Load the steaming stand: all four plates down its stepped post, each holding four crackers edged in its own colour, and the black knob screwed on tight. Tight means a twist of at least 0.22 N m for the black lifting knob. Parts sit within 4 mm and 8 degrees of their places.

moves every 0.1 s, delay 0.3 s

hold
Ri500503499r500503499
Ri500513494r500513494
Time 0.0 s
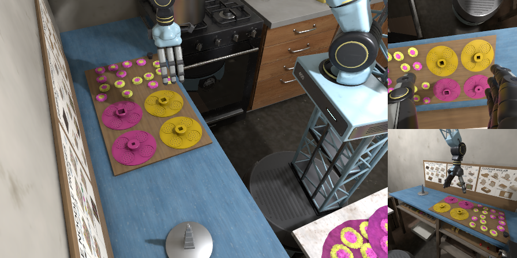C548 R468674489500600500522500403152t500408676i530590678m500590678r470590678e558531490

Ri500520490r500520490
Ri500527483r500527483
Ri500521485r500521485
Ri500514489r500514489
Ri500507494r500507494
hold
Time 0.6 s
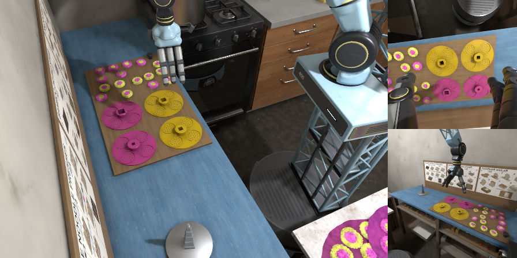C548 R468674489500600500522500403152t500407676i530618663m500590678r470618663e558531490

hold
B500500496
B500500485
B500500469
R500500502 B500500455
R501500502 B500500443
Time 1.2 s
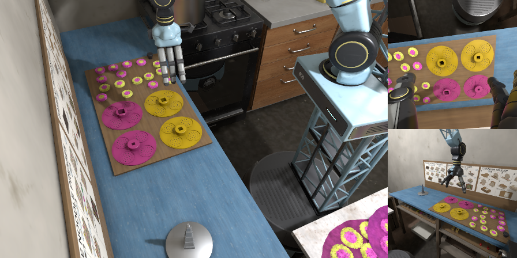C548 R469674492500600500521500402152t500407676i530625657m500590678r470625657e558531491

R501500502 B500500435
B500500431
B500500431
B500500434
B500500440
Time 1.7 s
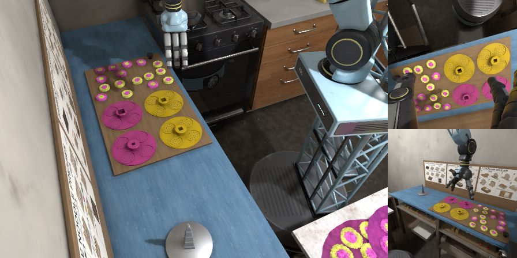C548 R479674526500600500500500400152t500407676i530625657m500590678r470625657e566531506

B500500451
B500500465
R499500498 B500500481
B504500494
R499500498 B515500503
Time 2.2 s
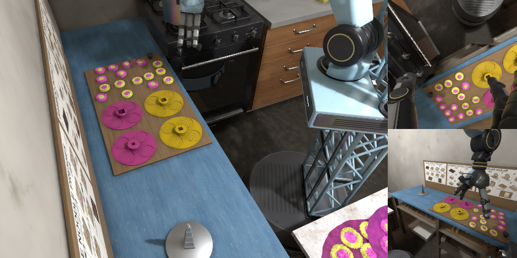C548 R494674554500600500482500402152t500407676i530625657m500590678r470625657e577531519

R498500499 B531500507
B545500509
B554501510
B556501511
B553501510
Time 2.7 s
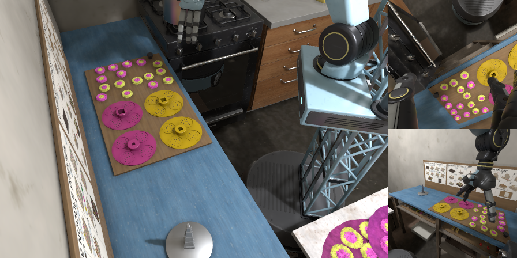C548 R486674557499600500481500402152t500407676i530625657m500590678r470625657e565531521

B543500507
B529500505
hold
hold
hold
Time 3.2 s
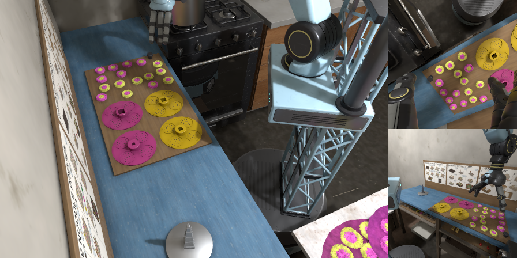C548 R456674557500600500484500401152t500407676i530625657m500590678r470625657e540531523

hold
hold
hold
hold
hold
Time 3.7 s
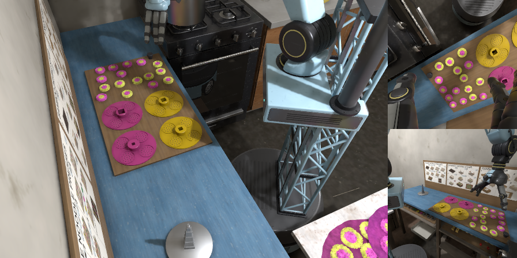C548 R456674556500600500485500401152t500407676i530625657m500590678r470625657e539531523

R493502501t500502500m500498500
R485503502t500505500m500495500
R473507503500501501500t500508500m500492500
R464510504500502501500t500510500m500490500
R456512506500504502500t500510500m500490500
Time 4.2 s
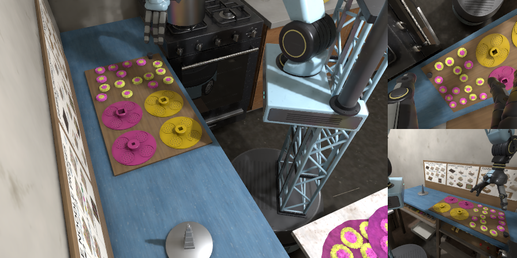C548 R454674556500600500485500401152t500409676i530625657m500589678r470625657e537533524

R450513507500504502500t500509499m500490499
R448513507501504503500t500507499m500490499
R448513506501505503500t500506500m500490500
R448513506501505503500t500506500m500490500
R447513507501504503500t500507500m500489500
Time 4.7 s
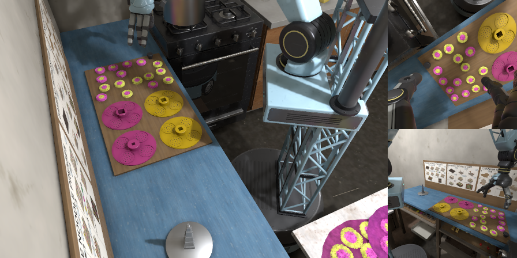C548 R433680559498600499479499402126t500423676i530625657m500572678r470625657e522545529

R447514507501504503500t500508500m500489500
R448515506501505504500t500509500m500489500
R448516506501505504500t500509500m500489500
R448517506501504504500t500509500m500488495
R449519506501504503500t500509499m500488489
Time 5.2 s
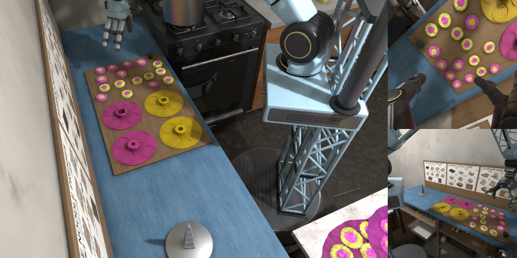C548 R405687563494600500471499404101t500432676i530625657m500556678r470625657e504563531

R451521507502504503500t500509500m500494493
R456522506502504503500t500509500m500497494
R464521504t500509498m500499497
R475517503501501502500t500510492
R484512502t500510490
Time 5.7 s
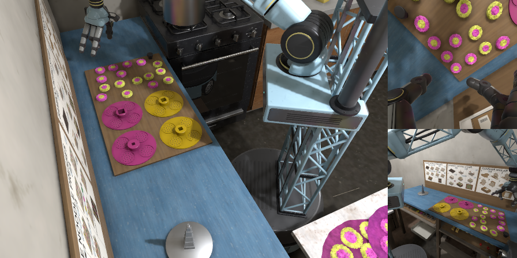C548 R379696566490600502464498407072t500445676i530625657m500540669r470625657e487588530

R493506502t500507501i500498502m500490497r500498502
R498502501t500500499i500501500m500500499r500501500
R500500500500501501500t500502495m500502500
R500500500t500506496i500497502m500494498r500497502
Rt500499497i500499500m500502500r500499500
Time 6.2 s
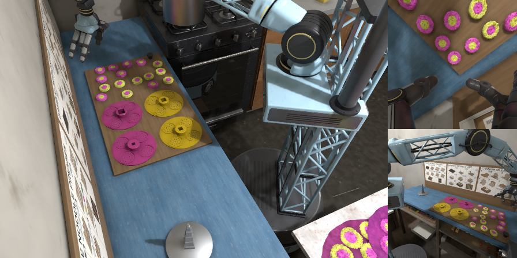C548 R369703567489599503462498407053t500458671i530624657m500534665r470624657e481599528

R500501500t500499498i500502498m500503501r500502498
R500506499i500503497r500503497
R500515499
R500529498i500503497r500503497
R499539497t500499500i500503497r500503497
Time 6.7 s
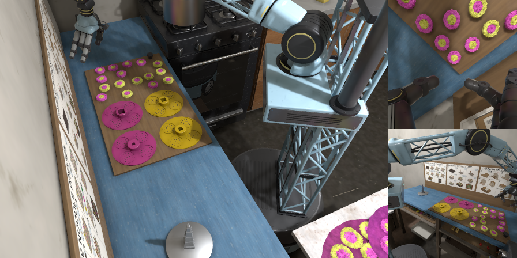C548 R369703567488599503462498408054t500460665i530620661m500537666r470620661e481599528

R499543495i500503497r500503497
R499541495
R500532497i500503497r500503497
R500521499i500504496r500504496
R500509499i500505496r500505496
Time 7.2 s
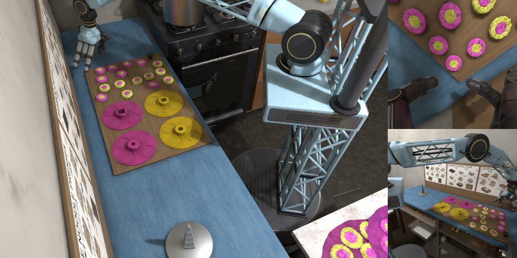C548 R369723565489599503462498408056t500459664i530617664m500538666r470617664e478610528

R500502499i500506495r500506495
Ri500505496r500505496
R500500501500499500500i500505496r500505496
Ri500505496r500505496
Ri500505496r500505496
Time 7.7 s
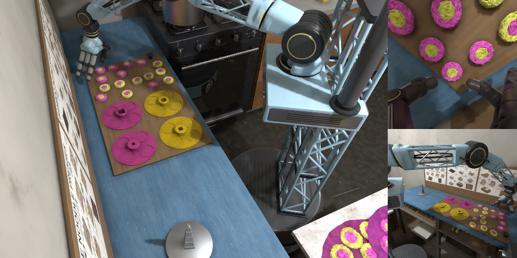C548 R369728565488599503462498408056t500459664i530619662m500538666r470619662e478614528

hold
R501501499
R501503499
R501504500i500502498r500502498
R500505500
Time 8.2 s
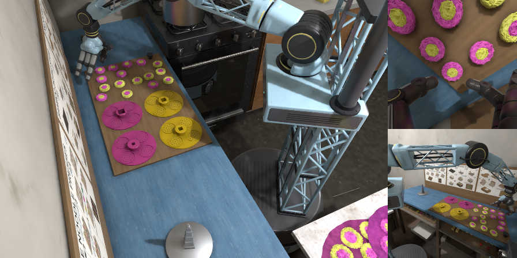C548 R369729565488599503462498407056t500459664i530623658m500538666r470623658e478614528

R500505500
R501505499
R501504500i500503497r500503497
R500504500
R500505500500501500500
